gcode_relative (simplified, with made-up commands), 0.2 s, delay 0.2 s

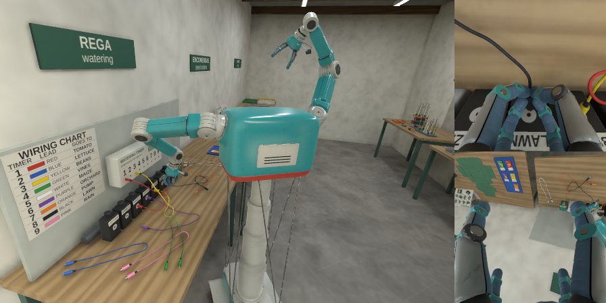R 287 -184 817, 57 28 -77, -26 95 15, 126, tips 0 -73 123, 72 0 123, 0 72 123, -72 0 123. L 332 456 64, 11 20 -97, -95 -27 -17, 8, tips 0 8 121, 8 0 121, 0 -14 124, -13 0 123. Base. Camera -937 465 777, 89 -26 -36, -26 -96 5

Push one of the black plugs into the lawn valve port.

T2 G91 G1 X2.4 Y5.2 Z0.4 A-0.3 B-0.1 C0.0 S0.0
